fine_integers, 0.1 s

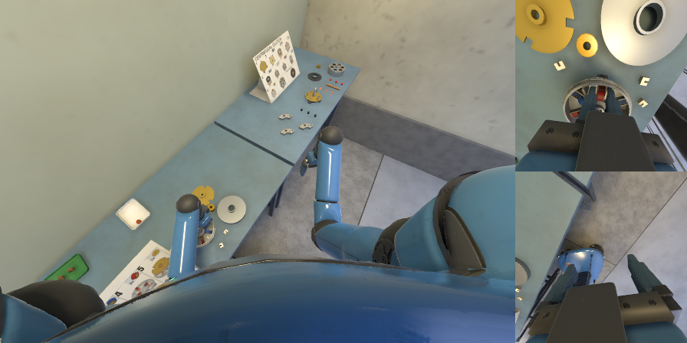R 475 -324 179, 0 0 -100, 0 -100 0, 94. L 360 181 61, 0 0 -100, -69 -72 0, 21. Base. Camera 97 -11 895, 50 -8 -86, -17 -99 0
47469,-32366,17912,31407,0,37,9400,36017,18126,6084,-29165,11670,-36,2071,0,0,0

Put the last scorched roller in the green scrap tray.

47472,-32362,17912,31407,0,41,9400,35971,18133,6273,-29165,11672,-39,2071,-5,8,-4
